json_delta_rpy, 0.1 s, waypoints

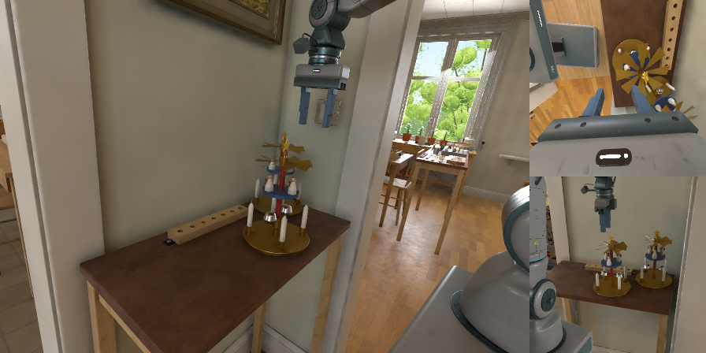R 483 -14 337, 0 0 -100, 99 16 0, 50. Base. Camera 103 500 369, 69 -67 -27, -67 -73 9

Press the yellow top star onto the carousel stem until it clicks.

{"arm": {"position": {"x": -18.4, "y": -4.4, "z": -10.3}, "rotation": {"roll": 0.0, "pitch": 0.4, "yaw": 0.9}}, "base": {"forward": 0.2, "left": 0.0, "turn_left": 0.0}}
